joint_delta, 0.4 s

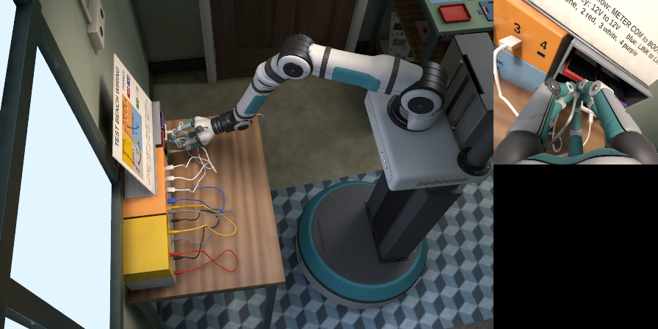R joints 23 81 79 -32 -58 124, 791 -185 897, 96 9 -25, -2 -92 -38, 7, tips 0 -12 146, 10 -3 146, 7 10 146, -6 8 146, -9 -3 146. Torso joints 848. Base. Camera 626 781 2360, -5 -49 -87, -99 11 0

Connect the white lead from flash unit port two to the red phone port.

R490532465539467460493t500512492i482506488m490485488r510486490l517506488 B500500500
